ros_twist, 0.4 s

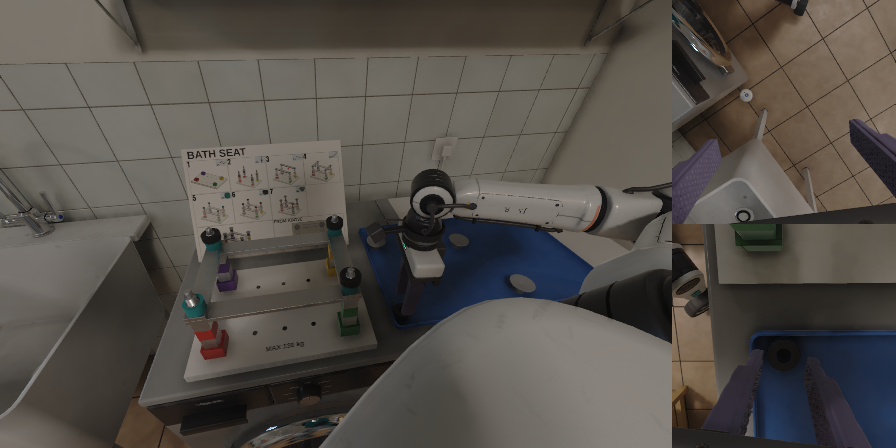R 268 -415 56, 0 0 -100, 71 -70 -1, 41. L 400 240 286, 0 0 -100, -48 88 0, 128. Base. Head -46 37. Camera 131 -62 521, 56 -57 -60, -72 -70 0

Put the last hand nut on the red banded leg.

right_twist: {linear: {x: 0.000, y: -0.001, z: -0.051}, angular: {x: 0.01, y: -0.01, z: 0.02}}
right_gripper: {position: 0.041}
left_twist: {linear: {x: 0.000, y: 0.000, z: 0.000}, angular: {x: 0.00, y: 0.00, z: 0.00}}
left_gripper: {position: 0.128}
cmd_vel: {linear: {x: 0.000, y: 0.000}, angular: {z: 0.000}}
head: {pan: 0.00, tilt: 0.00}
